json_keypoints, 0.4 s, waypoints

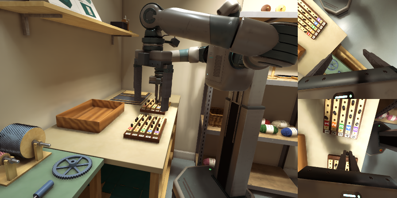R 438 -127 902, 0 -1 -100, -92 38 0, 11. L 603 459 1065, 0 0 -100, -50 87 0, 128. Base. Camera 708 1022 1229, -17 -95 -26, -99 16 5
{"right": {"points": [438.8, -126.2, 1022.3, 452.6, -132.9, 902.3, 424.1, -121.1, 902.3]}, "left": {"points": [603.5, 459.9, 1185.2, 566.2, 523.5, 1064.9, 640.4, 395.4, 1065.4]}, "base": [0.0, 0.0, 0.000]}

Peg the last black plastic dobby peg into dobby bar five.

{"right": {"points": [431.1, -17.2, 995.8, 443.4, -22.4, 875.8, 418.5, -12.0, 875.8]}, "left": {"points": [603.5, 460.1, 1185.1, 566.1, 523.6, 1064.9, 640.4, 395.6, 1065.3]}}
